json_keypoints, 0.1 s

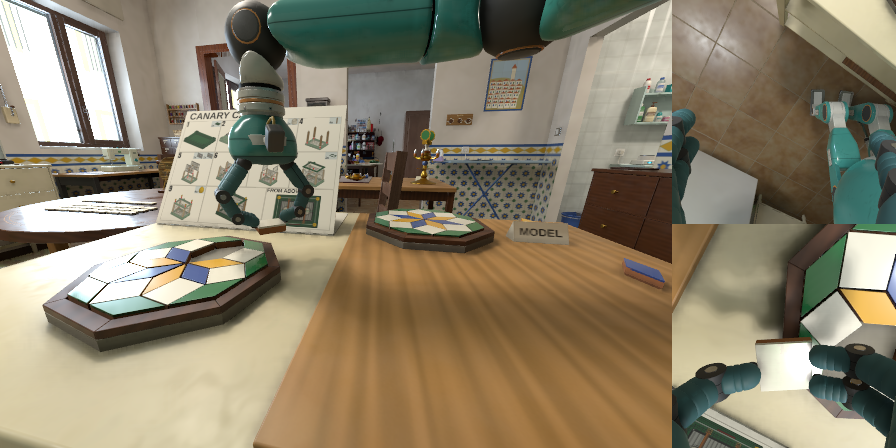R 540 -47 57, 0 1 -100, -17 99 1, 32, tips 0 -24 130, 12 24 131, -12 24 131. L 289 357 268, 0 0 -100, 0 -100 0, 126, tips 0 75 145, 12 -74 147, -12 -74 147. Base. Head -19 16. Camera 181 -30 155, 91 -31 -27, -32 -95 0
{"right": {"points": [540.1, -47.4, 177.4, 544.0, -72.1, 57.2, 535.4, -21.1, 57.6], "thumb": [0.0, -24.4, 129.7], "index": [11.5, 24.4, 130.6], "middle": [-11.5, 24.4, 130.6]}, "left": {"points": [289.9, 357.1, 388.1, 289.5, 283.6, 268.3, 289.4, 429.7, 267.8], "thumb": [0.0, 75.1, 145.4], "index": [11.5, -74.0, 146.6], "middle": [-11.5, -74.0, 146.6]}, "base": [0.0, 0.0, 0.000], "head": [-0.325, 0.278]}

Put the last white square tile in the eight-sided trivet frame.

{"right": {"points": [552.2, -8.5, 172.7, 554.0, -25.5, 52.5, 550.1, 11.3, 52.9], "thumb": [0.0, -19.4, 127.7], "index": [11.5, 19.6, 128.7], "middle": [-11.5, 19.6, 128.6]}, "left": {"points": [289.7, 357.1, 388.2, 289.3, 283.5, 268.5, 289.3, 429.6, 267.9]}, "base": [0.0, 0.1, 0.000], "head": [-0.323, 0.278]}
